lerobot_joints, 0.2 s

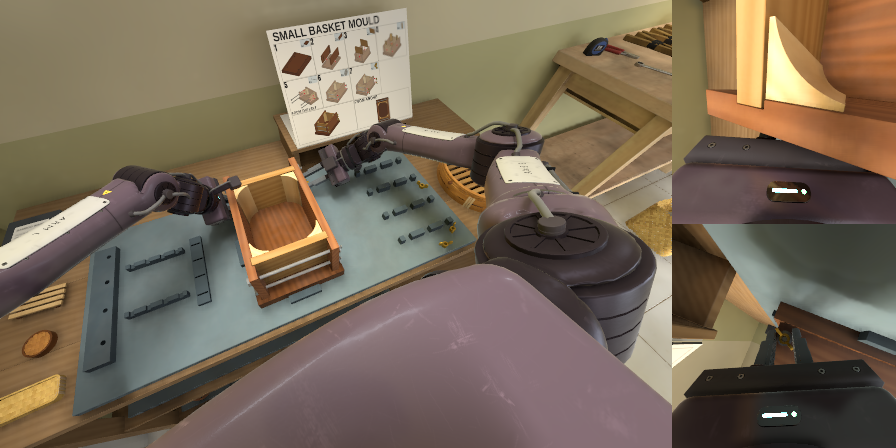R joints 56 57 -77 65 -32 43 10, 609 -280 70, 38 79 -48, -88 15 -44, 23. L joints 80 12 -100 65 -42 -11 -146, 653 -50 70, 43 -34 -84, -85 16 -50, 16. Torso joints 739. Base. Head -35 56. Camera 115 -43 637, 46 -32 -83, -57 -82 0
{"right_j1.pos": 55.8, "right_j2.pos": 57.5, "right_j3.pos": -76.7, "right_j4.pos": 64.5, "right_j5.pos": -32.3, "right_j6.pos": 43.5, "right_j7.pos": 10.1, "right_grip.pos": 21, "left_j1.pos": 80.0, "left_j2.pos": 12.5, "left_j3.pos": -99.8, "left_j4.pos": 65.4, "left_j5.pos": -42.2, "left_j6.pos": -11.2, "left_j7.pos": -146.1, "left_grip.pos": 15, "t1.pos": 738.6, "forward.pos": 0.0, "left.pos": 0.0, "turn_left.pos": 0.0, "pan.pos": -34.8, "tilt.pos": 55.9}

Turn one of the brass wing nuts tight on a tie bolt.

{"right_j1.pos": 54.9, "right_j2.pos": 57.1, "right_j3.pos": -73.9, "right_j4.pos": 64.5, "right_j5.pos": -35.5, "right_j6.pos": 41.7, "right_j7.pos": 18.7, "right_grip.pos": 20, "left_j1.pos": 80.0, "left_j2.pos": 12.3, "left_j3.pos": -99.8, "left_j4.pos": 65.2, "left_j5.pos": -42.1, "left_j6.pos": -11.1, "left_j7.pos": -146.2, "left_grip.pos": 0, "t1.pos": 738.6, "forward.pos": 0.0, "left.pos": 0.0, "turn_left.pos": 0.0, "pan.pos": -34.7, "tilt.pos": 55.9}
